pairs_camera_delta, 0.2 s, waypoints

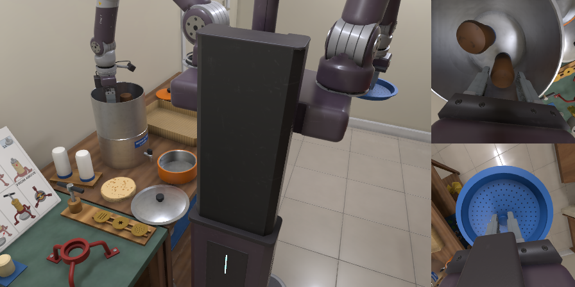R 551 -215 1207, 10 71 70, 82 33 -46, 21. L -384 -143 1234, -4 83 55, 35 53 -77, 58. Base. Camera 1579, 3 -84 -54

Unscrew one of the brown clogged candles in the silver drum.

R: position x=+0 y=+0 z=+0 rotation rx=+0.0 ry=-0.1 rz=+0.0 grip=-5 | L: position x=+0 y=+0 z=+1 rotation rx=-1.3 ry=+21.9 rz=+14.3 | base forward=+0 left=+0 turn_left=+0.0
